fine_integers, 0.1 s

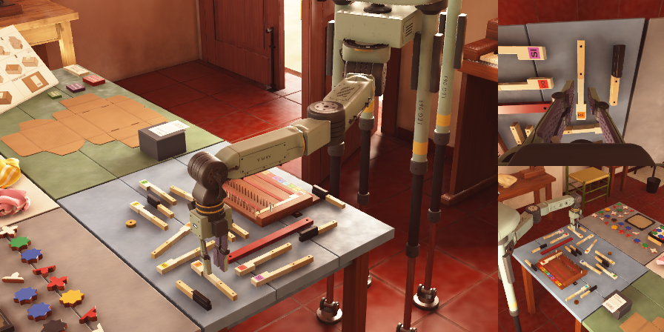R 925 -71 56, 0 0 -100, 92 -39 0, 24. Base. Camera 2043 744 999, -76 -48 -45, -52 85 -3
92467,-7100,5555,-26183,-17360,32,2377,0,0,0

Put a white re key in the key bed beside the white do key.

92467,-7100,5305,-26191,-17357,30,2377,-25,-5,0
